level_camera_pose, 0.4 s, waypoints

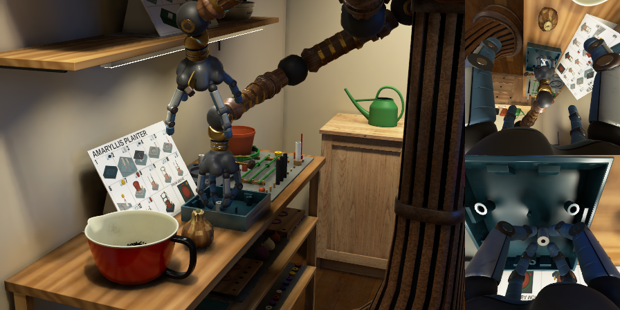R -42 724 1873, -1 100 0, -92 -1 -38, 37, tips 0 -29 179, 28 0 179, 0 28 179, -28 0 179. L -74 376 1638, 8 92 39, -82 28 -50, 195, tips 0 110 179, 110 0 179, 0 -110 179, -110 0 179. Base. Camera 775, 0 29 96, 100 0 0
R490681718499600500408499462037t500500500i500500500m500500500r500500500 L482594660508592539418528450195t500500500i500500500m500500500r500500500 B500500500

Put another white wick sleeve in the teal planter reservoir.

R489669732498600500407499462042t500497500i503500500m500502500r498500500 Lt500499501
